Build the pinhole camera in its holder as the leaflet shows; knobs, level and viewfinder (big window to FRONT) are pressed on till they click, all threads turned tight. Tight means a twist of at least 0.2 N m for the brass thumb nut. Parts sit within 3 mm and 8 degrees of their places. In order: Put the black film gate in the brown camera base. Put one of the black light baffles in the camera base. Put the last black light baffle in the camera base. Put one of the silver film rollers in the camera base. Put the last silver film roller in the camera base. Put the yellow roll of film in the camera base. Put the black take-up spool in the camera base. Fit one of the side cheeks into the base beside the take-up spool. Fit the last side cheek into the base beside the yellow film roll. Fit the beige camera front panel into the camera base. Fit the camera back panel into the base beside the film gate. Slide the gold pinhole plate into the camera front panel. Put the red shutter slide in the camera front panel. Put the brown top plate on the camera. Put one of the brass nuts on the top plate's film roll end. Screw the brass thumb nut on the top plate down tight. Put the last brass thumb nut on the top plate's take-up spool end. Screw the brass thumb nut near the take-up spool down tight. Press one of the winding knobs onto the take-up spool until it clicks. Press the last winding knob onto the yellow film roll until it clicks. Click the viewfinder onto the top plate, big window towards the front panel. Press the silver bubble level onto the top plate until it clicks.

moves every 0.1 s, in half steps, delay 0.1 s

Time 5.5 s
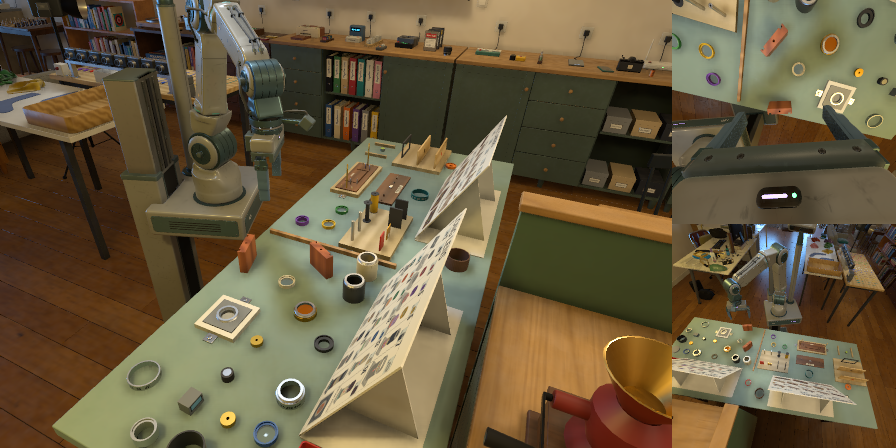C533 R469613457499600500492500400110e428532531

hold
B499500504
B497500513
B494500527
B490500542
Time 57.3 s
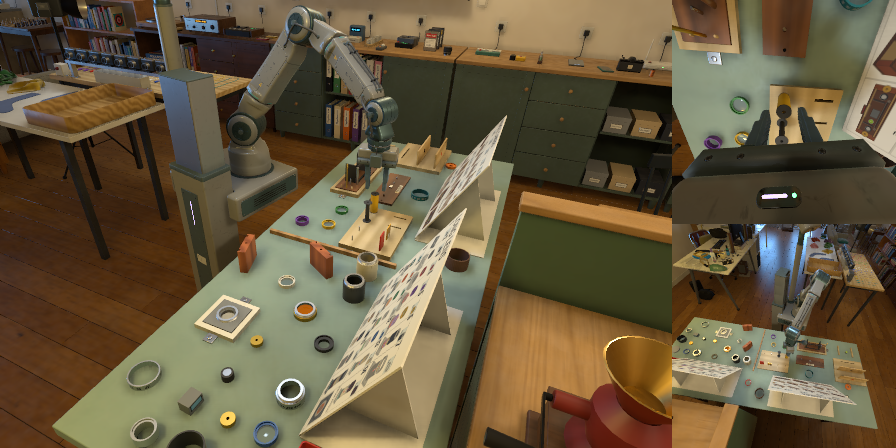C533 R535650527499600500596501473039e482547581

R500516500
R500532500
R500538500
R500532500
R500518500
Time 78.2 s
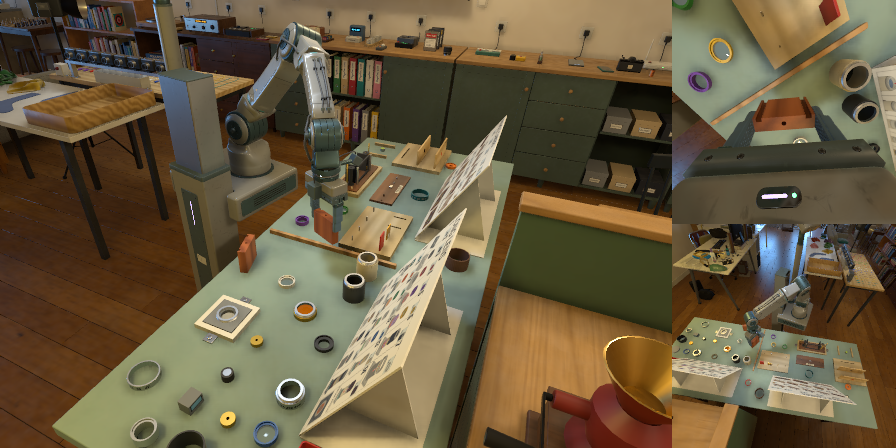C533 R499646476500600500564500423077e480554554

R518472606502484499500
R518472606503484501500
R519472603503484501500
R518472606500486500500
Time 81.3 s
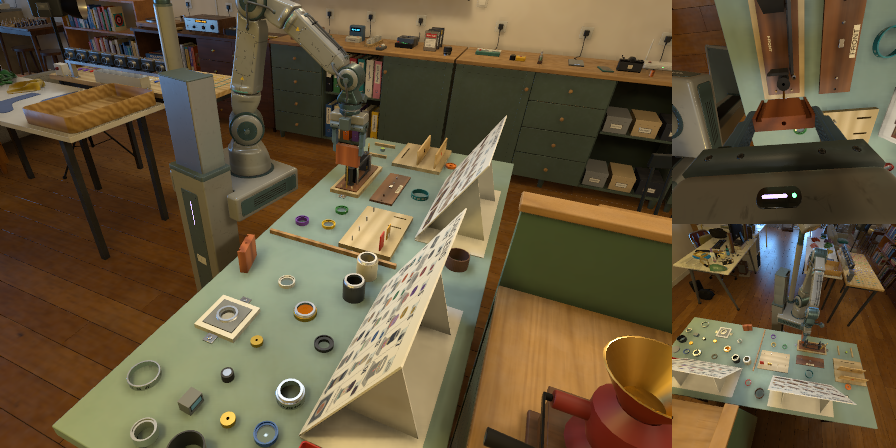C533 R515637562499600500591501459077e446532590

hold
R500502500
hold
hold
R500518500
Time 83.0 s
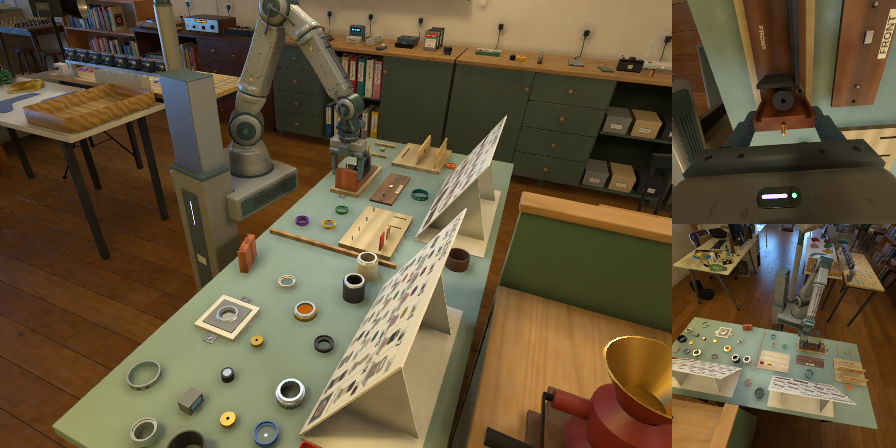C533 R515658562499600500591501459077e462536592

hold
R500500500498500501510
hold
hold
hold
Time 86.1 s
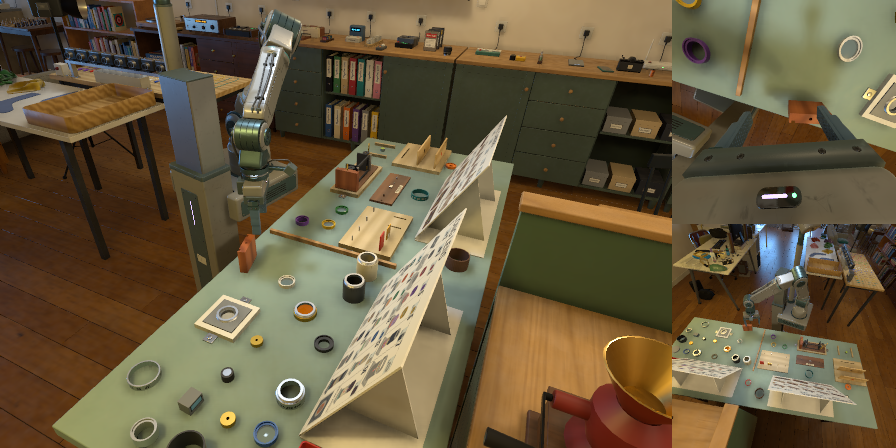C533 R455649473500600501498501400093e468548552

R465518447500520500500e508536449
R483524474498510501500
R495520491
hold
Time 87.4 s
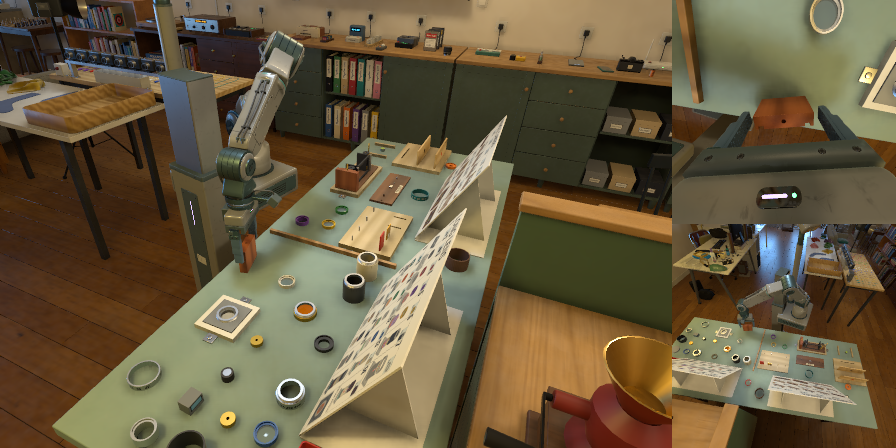C533 R449662464500600501486501401096e470559537

hold
R500500500500500500460
R500500500500500500460
R500500500500500500460
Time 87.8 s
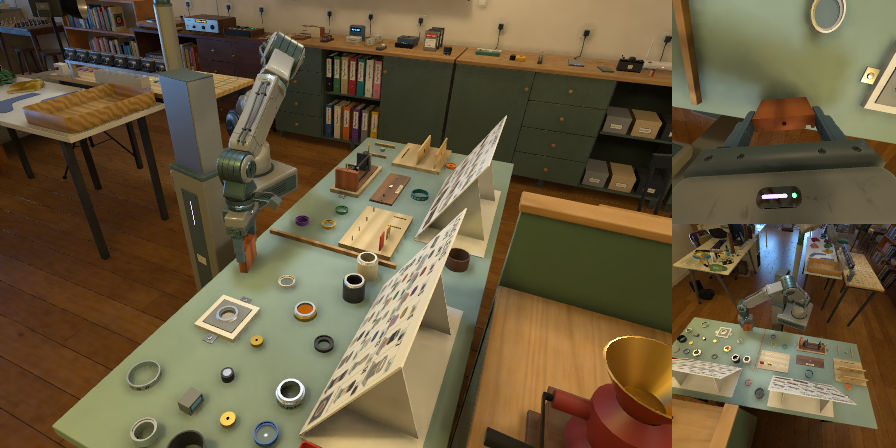C533 R449663464500600501486501401077e470559536

R500500500500500500490
R500500500500500500490
R500500500500500500490
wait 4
R504474505
R511448513500496500500
R527432535500490500500
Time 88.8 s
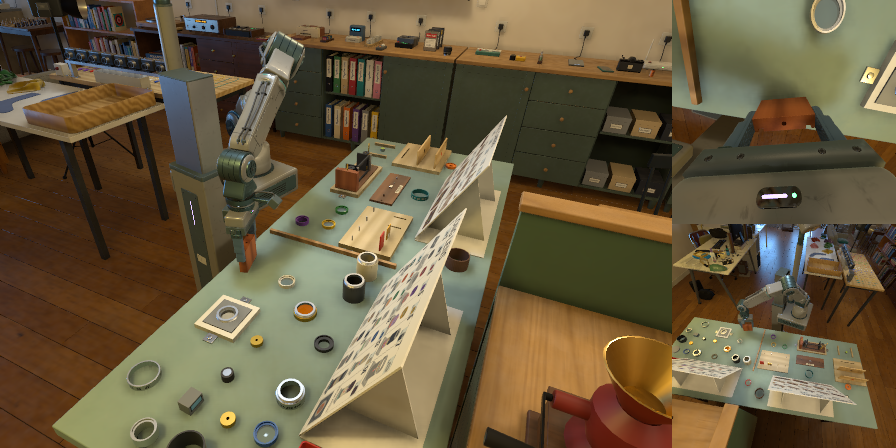C533 R449661464500600501486501401077e470558537

R544434559500484500500
R558442575500480500500e499448587
R562452582500478500500
R566462585502476499500
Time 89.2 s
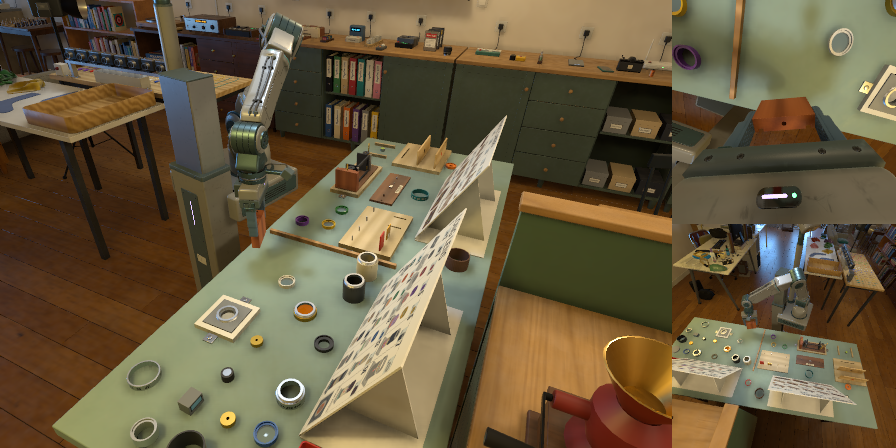C533 R457648475500600500496500400078e468548552

R566466587502474499500
R564468588500476500500
R566468587500476500500
R566468587501476502500
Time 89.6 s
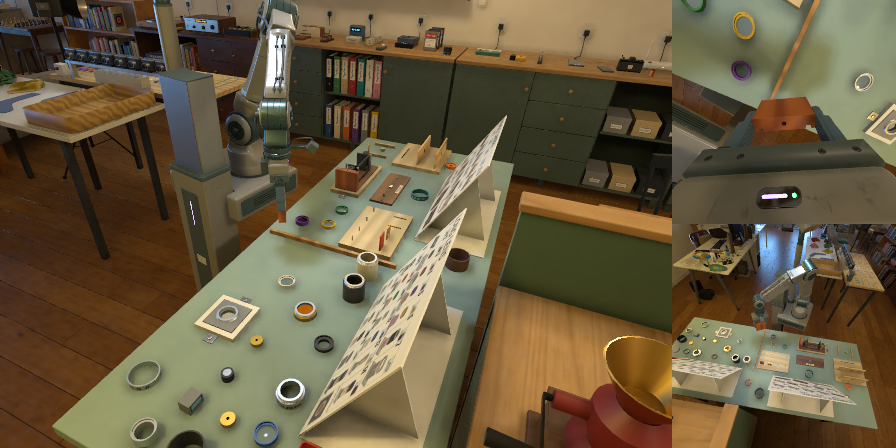C533 R471641492500600500513500401078e463539569

R566466587503476501500
R566466587502476499500
R566468587502476499500
R565470590500476500500
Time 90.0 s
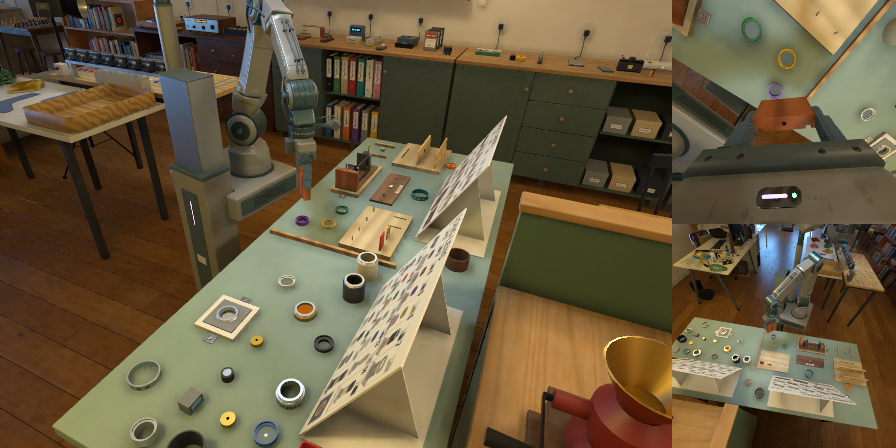C533 R484634510500600500530500405078e453534581

R563472590500474500500
R560474593502474499500
R559480596502476499500
R558484599502476499500
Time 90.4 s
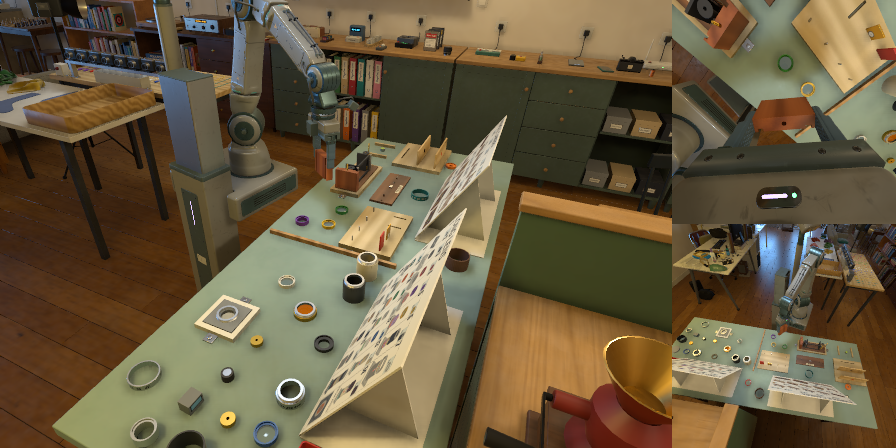C533 R497628528500600500547500412078e443531586

R554488600500476500500
R550490601500476500500
R546494603502476499500
R547496604502476499500
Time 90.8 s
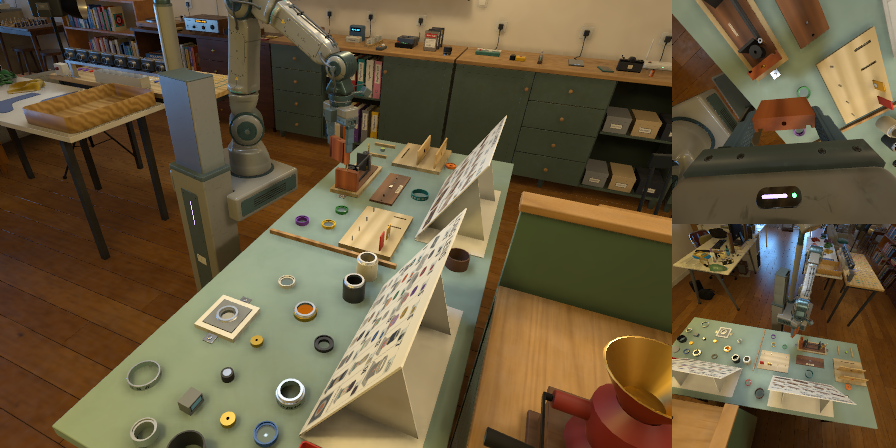C533 R509625549500600499561499421078e438531587

R547496604502476499500
R547496604500474500500
R545498605500474500500
R544498603500476500500
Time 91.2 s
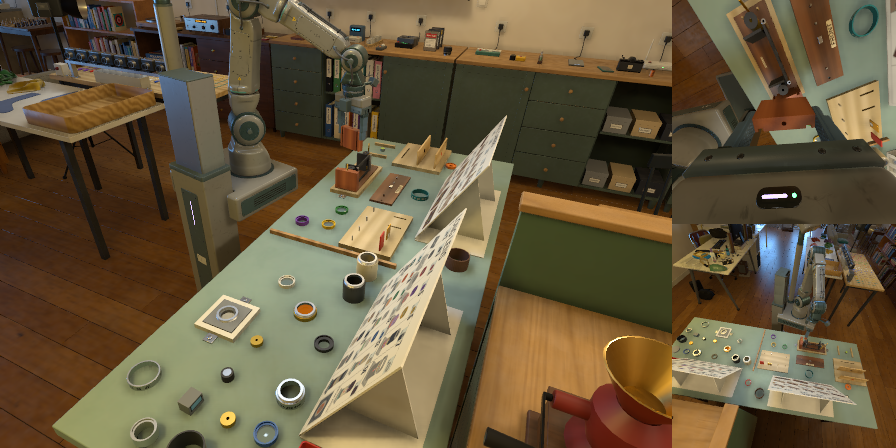C533 R518625570500600499574500433078e440531590

R546498603502476499500
R546500603503476501500
R544508603501476502500
R540524592500478500500
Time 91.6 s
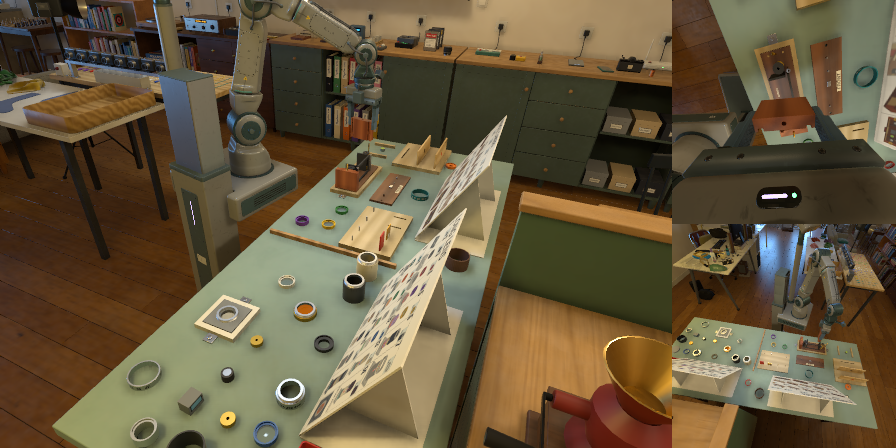C533 R528624591499600500585500447078e447532596

R533538577502482499500
R522544545502490499500
R509542520
R501526504
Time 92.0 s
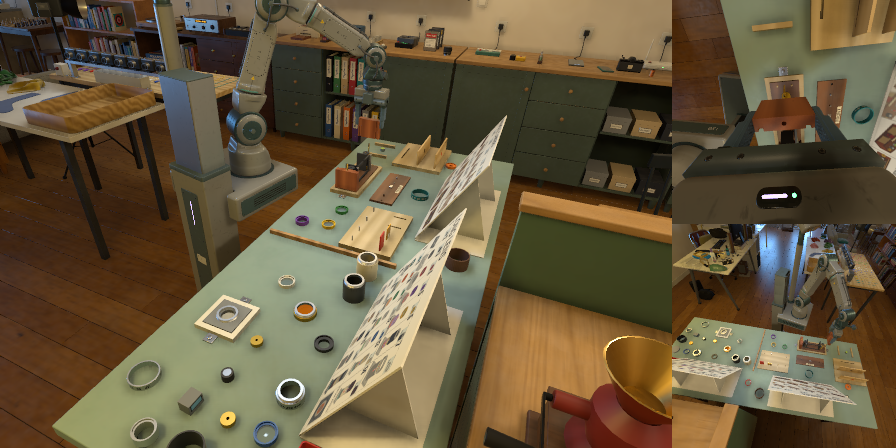C533 R535631607499600500591501458077e456535602

hold
R500500500
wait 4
R499502498
R501506497
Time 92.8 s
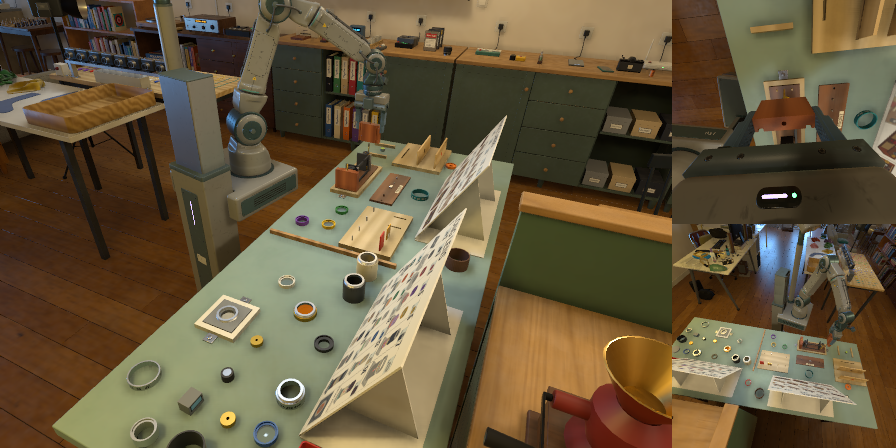C533 R535634608499600500591501458078e458535603

R501510497
R500510500
R498510501
R498508501
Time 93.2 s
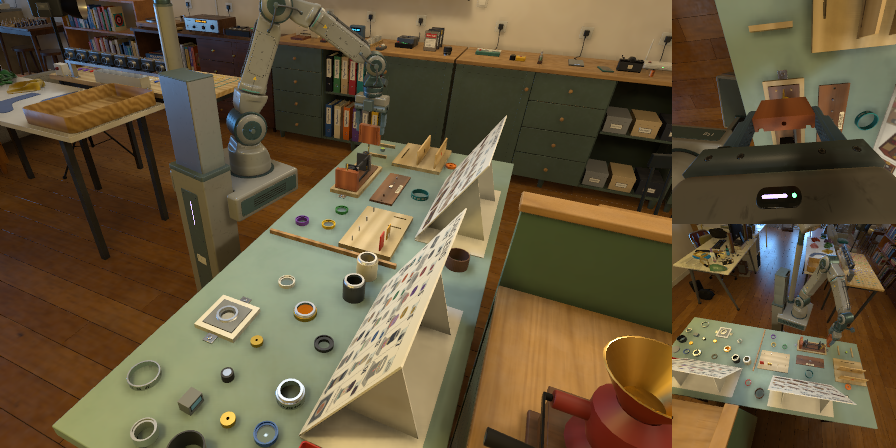C533 R535636607499600500591501458078e459536603

R500508500500498500500
hold
R500502500
hold
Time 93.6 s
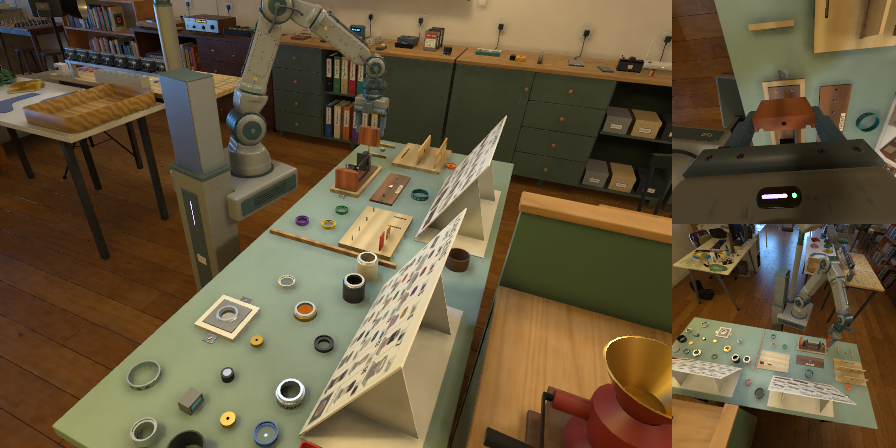C533 R535638607499600500591501459078e459536604

hold
R500520500
R500538500
R500550500
R499552498
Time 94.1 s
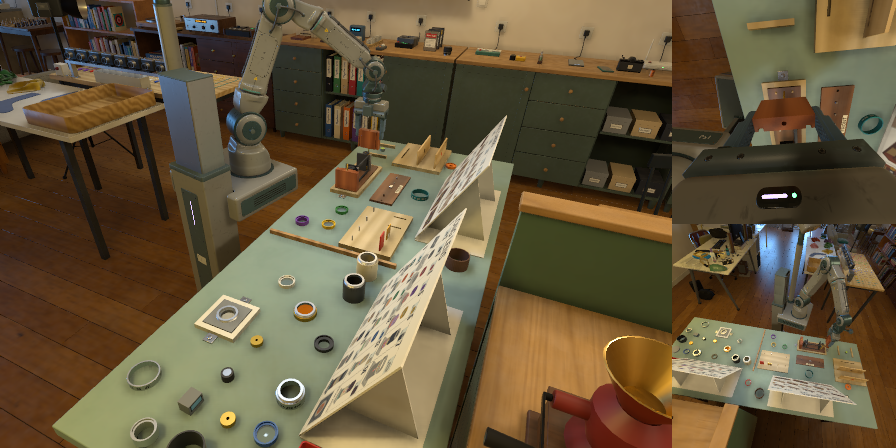C533 R535642607499600500591501459078e461537605

R499554498
R502552499
R500542500
R500530500
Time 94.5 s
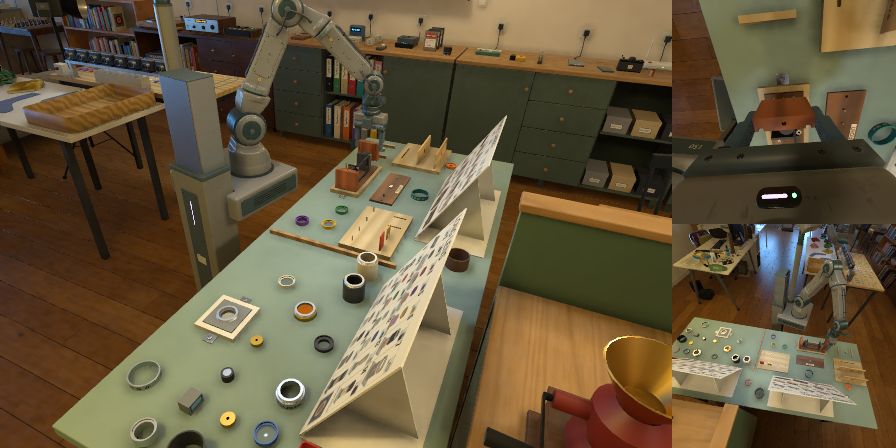C533 R535653607499600500591501459078e467539607

R500522500
R500516500
R500508500
R499502498
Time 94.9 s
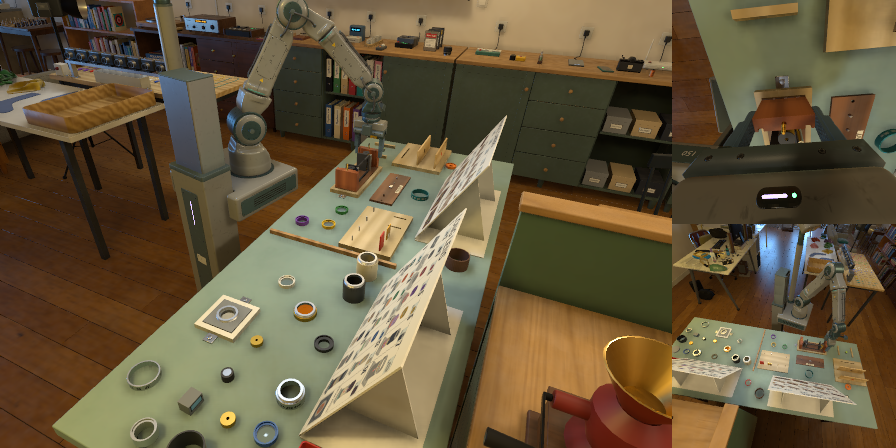C533 R535658607499600500591501459078e470541608

hold
hold
R500502500498502501510
hold
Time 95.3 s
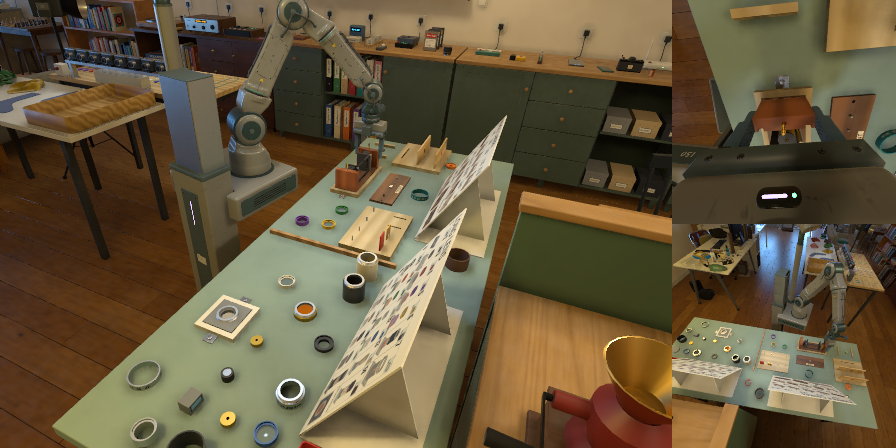C533 R535658607499600500591501459078e470541608

R500500500500500500500
hold
hold
hold
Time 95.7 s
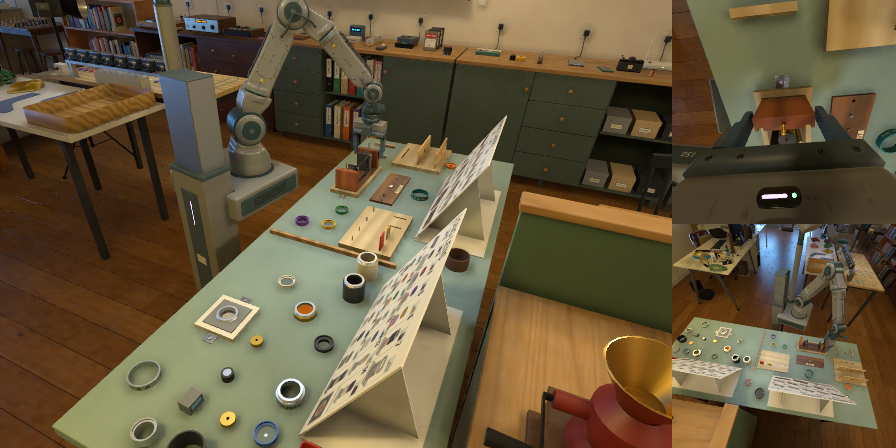C533 R535658607499600500591501459088e470541608

R500474500
R503446501
R508432506
R523438511
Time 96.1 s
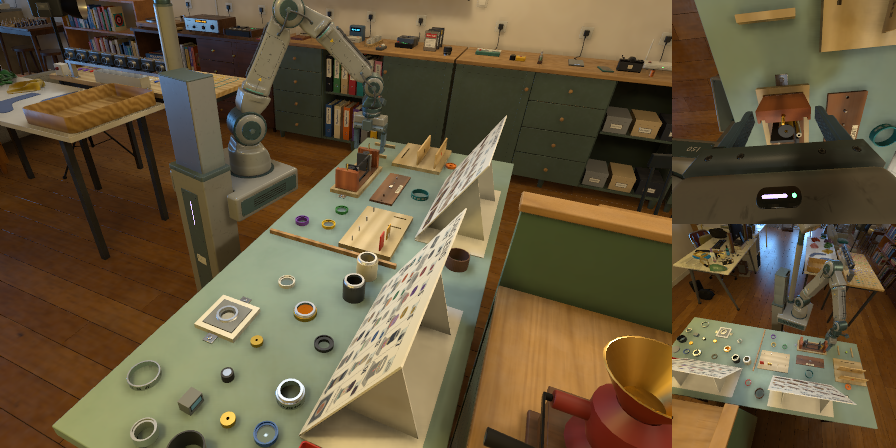C533 R536651607499600500591500459088e467539607

R553458526499500498500e515510520
R581480538499500498487
R599500548
R606508548499500498482
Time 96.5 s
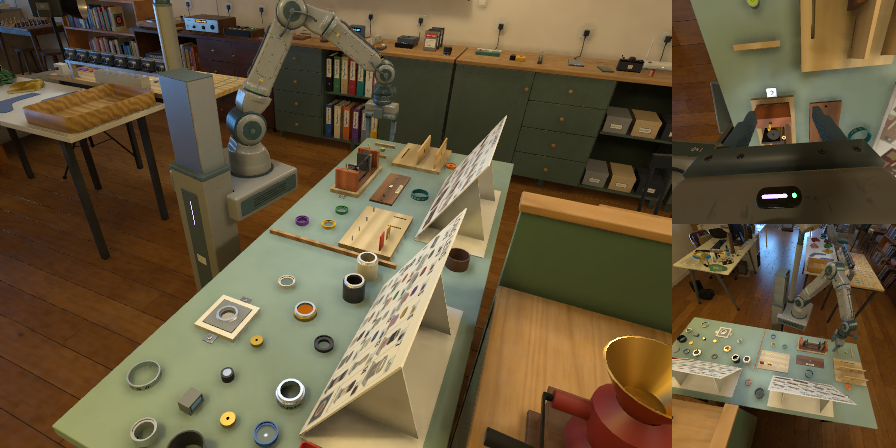C533 R548644613500600499591500459074e469541610

R606510548499500496500
R604510551499500496487
R604510551
R604510549501500496487
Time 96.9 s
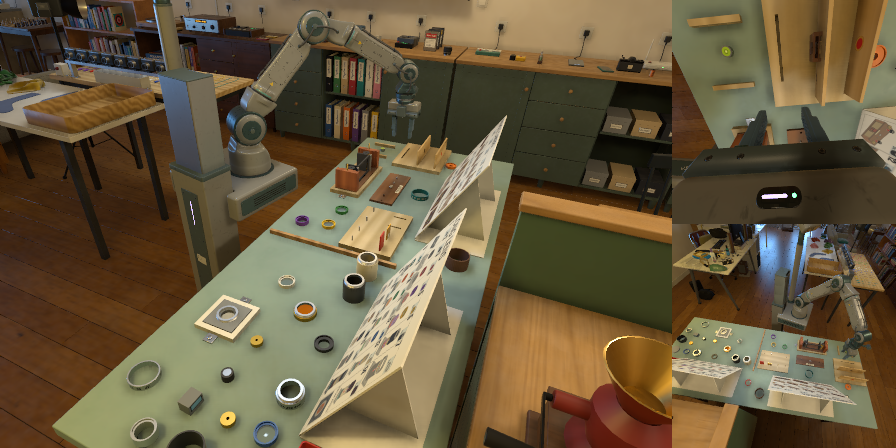C533 R570646623501600498591498459049e486553617

R599512546
R591516542501500496488
R565524528
R533528516
